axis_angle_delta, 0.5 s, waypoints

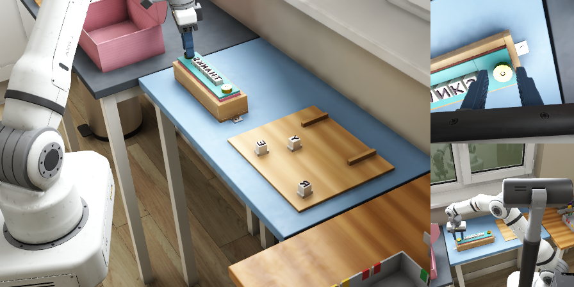R 362 548 89, 1 0 -100, -16 99 0, 36. Camera 398 -949 877, 0 81 -59, 99 -7 -9

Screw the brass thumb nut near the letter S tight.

position: -2.8 -5.0 8.4; rotation: 0.87 -0.49 0.00 14.4
